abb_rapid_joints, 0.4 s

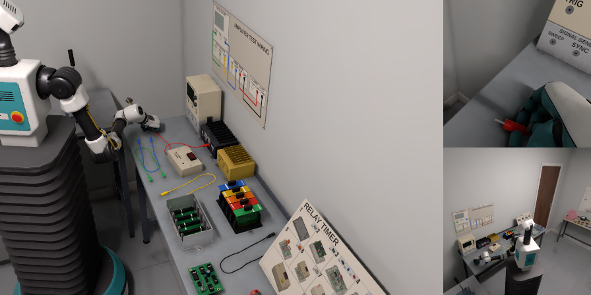R joints -1 17 93 -8 -57 70, 463 -379 -6, 28 20 -94, 57 -82 0, 1, tips 18 35 104, 19 58 106, 7 43 72, -10 40 64, -21 39 58. Torso joints 451. Base. Camera -1359 -787 1207, 81 2 -58, 4 -100 3
MoveAbsJ [-1.2,16.8,93.2,-7.6,-57.4,69.8], vmax, fine, tool0;
g_MoveTo 0.5;
Set_thumb [18.1,35.1,104.4];
Set_index [18.6,58.0,105.9];
Set_middle [6.6,43.3,72.3];
Set_ring [-10.0,40.0,64.0];
Set_little [-21.0,39.0,57.8];
Set_torso [451.3];
Set_base [0.0,0.0,0.0];

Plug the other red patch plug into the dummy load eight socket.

MoveAbsJ [-1.4,17.3,95.1,-7.0,-59.3,69.7], vmax, fine, tool0;
g_MoveTo 0.0;
Set_thumb [18.1,39.8,103.5];
Set_index [19.6,53.1,105.0];
Set_middle [6.6,43.3,67.4];
Set_ring [-9.9,39.9,60.2];
Set_little [-20.3,39.0,54.3];
